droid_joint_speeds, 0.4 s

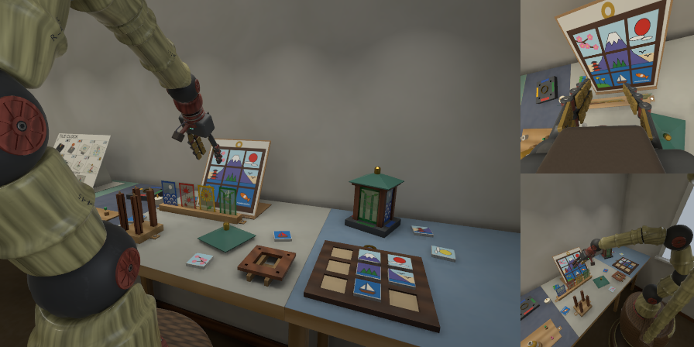R joints -10 -27 49 92 -3 27 27, 613 101 1052, 63 9 -77, -17 -95 -25, 66. Torso joints 69. Base. Camera -219 -323 1210, 93 27 -24, 27 -96 -2

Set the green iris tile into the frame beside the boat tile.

[-0.26, 0.77, -0.25, -0.70, 0.03, 0.70, 0.27, 0.50, -0.010, 0.000, 0.000, 0.000]
